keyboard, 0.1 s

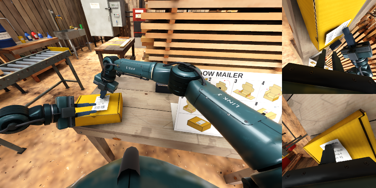R -218 359 393, -43 90 -4, 87 41 -28, 0. L -214 321 273, 64 48 59, -6 -74 67, 20. Base. Camera 450, 0 66 75, 100 0 0

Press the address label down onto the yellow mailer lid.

R> d1 r6 s8 L> a15 r5 s4 k2 j2
